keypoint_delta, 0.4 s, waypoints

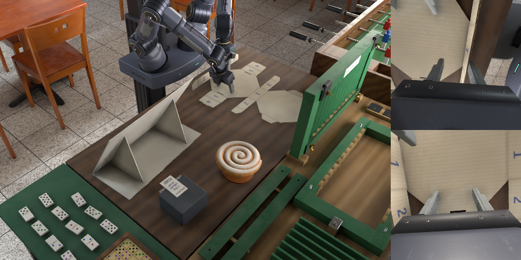R 141 1029 1418, 25 93 28, 75 0 -66, 70. L 138 997 1555, 5 100 -4, -76 7 65, 51. Base. Camera 1046, 0 68 74, 100 0 0

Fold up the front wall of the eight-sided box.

R500507500499499500499500500 L528510476492496506485505512 B500500500
